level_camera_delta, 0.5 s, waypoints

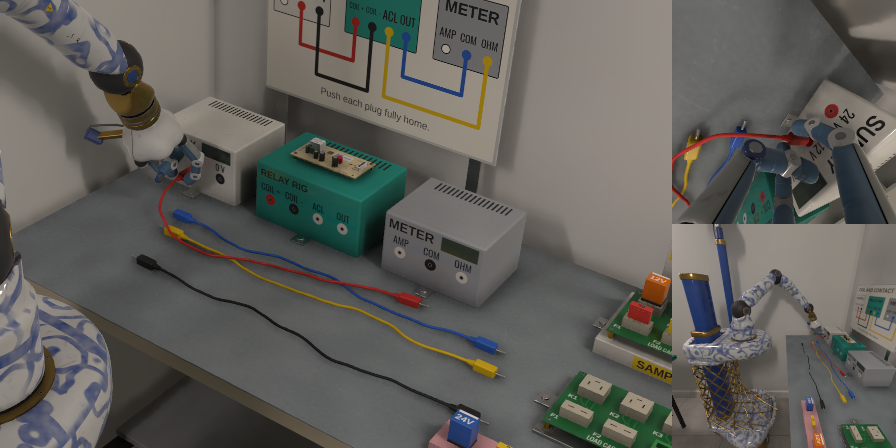R -203 819 1438, 26 89 38, 51 -46 73, 27, tips 0 26 108, 16 9 146, -17 9 146. Base. Camera 863, 3 53 85, 100 -6 0

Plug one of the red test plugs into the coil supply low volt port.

R497501493507499494497t500500500i496498501m504498501 B500500500
